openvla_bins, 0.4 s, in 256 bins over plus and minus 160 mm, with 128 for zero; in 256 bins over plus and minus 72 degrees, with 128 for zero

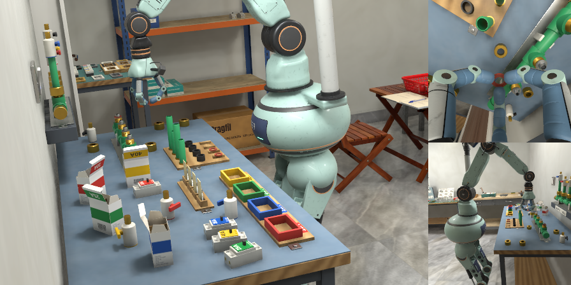R -213 -123 1813, 8 95 30, -95 16 -26, 18, tips 0 -17 133, 14 8 133, -16 9 133. Base. Camera 574, -8 -95 -30

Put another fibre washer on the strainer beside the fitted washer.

65 133 147 128 128 128 5 128 128 128 128 128 128 128 128 128 128 128 128
